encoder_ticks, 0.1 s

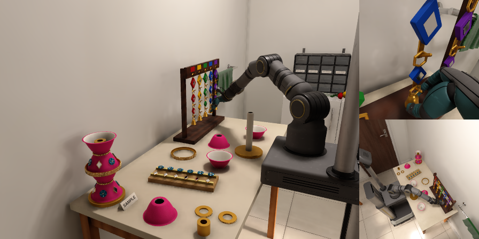R joints 41 55 -6 69 67 22 -28, 582 -382 98, 48 31 -82, 52 -85 -1, 8, tips 13 25 104, 13 53 105, 6 38 53. Torso joints 526. Base. Camera 17 1027 537, 46 -83 -31, -88 -47 -3
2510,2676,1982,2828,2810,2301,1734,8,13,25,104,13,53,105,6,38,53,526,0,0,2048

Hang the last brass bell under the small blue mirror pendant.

2511,2678,1984,2827,2812,2299,1731,0,13,28,104,14,50,105,6,38,53,526,0,0,2048
